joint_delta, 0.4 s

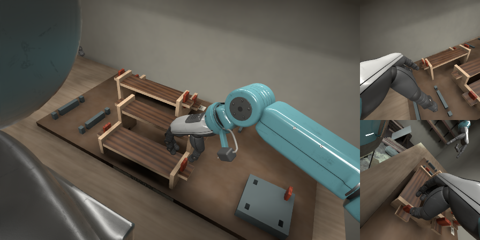R joints 92 46 -81 119 99 -59 -20, 402 -73 130, 3 3 -100, 1 100 3, 32, tips 15 24 124, 21 70 125, 4 70 126. L joints 129 91 -103 118 100 -62 39, 446 340 237, 0 -46 -89, -100 -2 1, 67, tips 15 9 124, 15 -102 125, 6 -43 74. Torso joints 295. Camera 67 -211 547, 69 32 -65, 48 -87 8

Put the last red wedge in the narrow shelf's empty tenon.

R448648547423618426257501t500500500i500500500m500500500 L500499500500499500500500t500500500i500500500m499500500
